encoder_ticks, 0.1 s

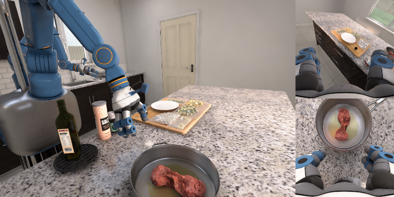R joints 116 24 35 107 134 -15 -60, 65 -695 217, 7 -37 -93, -98 -20 1, 80, tips 0 -52 116, 15 51 118, -15 51 117. L joints -11 30 -15 146 -51 -59 105, 417 20 320, 60 -73 -32, -65 -68 33, 115, tips 0 72 116, 15 -71 117, -15 -71 117. Torso joints 406. Camera -247 -989 420, 76 59 -29, 59 -80 -7
3364,2317,2451,3262,3574,1875,1369,80,0,-52,116,15,51,118,-15,51,117,1928,2394,1879,3708,1468,1376,3245,115,0,72,116,15,-71,117,-15,-71,117,406

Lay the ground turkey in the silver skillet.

3389,2306,2474,3276,3590,1873,1352,80,0,-52,116,15,51,118,-15,51,117,1928,2394,1879,3708,1468,1377,3246,115,0,72,116,15,-71,117,-15,-71,117,406
